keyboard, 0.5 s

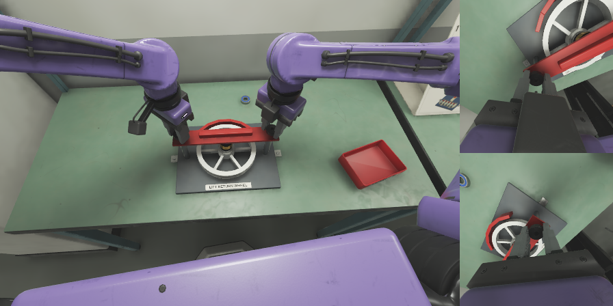R 110 457 326, 0 100 0, 74 0 -67, 29. L -131 457 310, 0 100 0, 79 0 -61, 29. Base. Head -9 61. Camera 596, 0 87 48, 100 0 0

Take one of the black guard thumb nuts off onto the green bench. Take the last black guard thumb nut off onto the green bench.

R> r4 q64 x29 L> r4 q64 x29
